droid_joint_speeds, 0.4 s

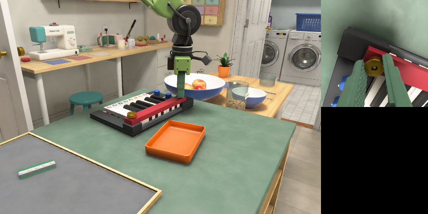R joints -14 43 86 0 51 12, 925 213 888, 0 0 -100, 4 -100 0, 23. Torso joints 531. Camera 910 -559 1158, -6 93 -37, 100 7 1

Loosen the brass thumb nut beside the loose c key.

[0.00, 0.00, 0.00, 0.00, 0.00, -1.53, 0.86, 0.000]
